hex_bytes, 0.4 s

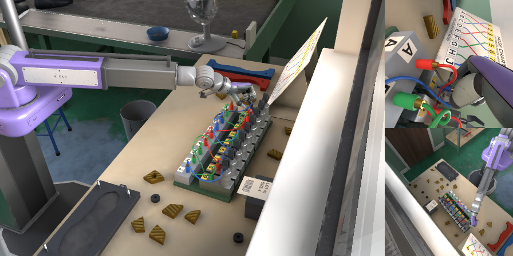R 186 889 1263, 56 71 -43, 64 -4 77, 0, tips 15 37 123, 16 61 122, 6 33 73, -8 29 65, -17 31 58. Base. Camera 962, -3 61 79, 100 4 0

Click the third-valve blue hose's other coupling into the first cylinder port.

80B80D823800800800FFF800800800800800800800800800800800800800800800800800800
